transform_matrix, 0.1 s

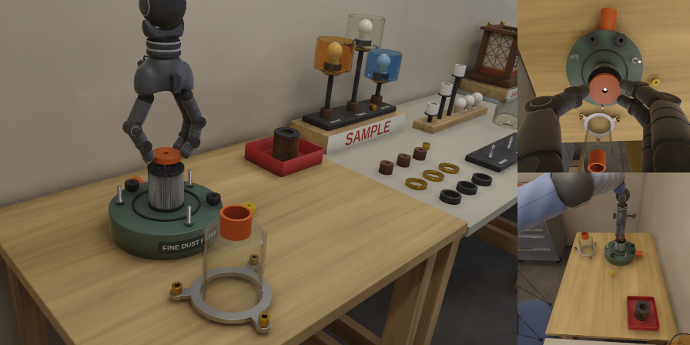R 895 -30 965, -1 0 -100, -48 -88 0, 48, tips 0 -36 177, 15 35 178, -15 35 178. Camera 387 713 1345, 35 -83 -43, -91 -41 7
matrix: 0.877 -0.480 -0.006 0.895 -0.480 -0.877 -0.001 -0.030 -0.005 0.004 -1.000 0.965; gripper: 0.048; thumb: 0.000 -0.036 0.177; index: 0.015 0.035 0.178; middle: -0.015 0.035 0.178

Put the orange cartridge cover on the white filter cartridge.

matrix: 0.877 -0.480 -0.007 0.895 -0.480 -0.877 -0.001 -0.030 -0.006 0.004 -1.000 0.953; gripper: 0.033; thumb: 0.000 -0.025 0.174; index: 0.015 0.026 0.176; middle: -0.015 0.027 0.177
